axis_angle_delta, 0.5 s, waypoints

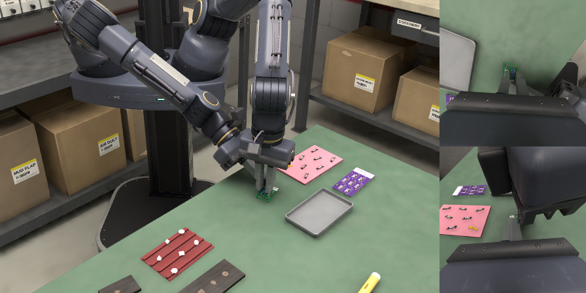R 514 357 19, 48 70 -53, 83 -56 0, 0. L 543 354 25, 0 0 -100, -40 -92 0, 13. Camera 1417 326 689, -84 -7 -54, -8 100 0

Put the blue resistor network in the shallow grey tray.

right position: -0.1 0.0 -0.3; rotation: -0.56 0.83 0.04 0.2; gripper: 0.1
left position: 0.0 0.1 -0.5; gripper: 0.0
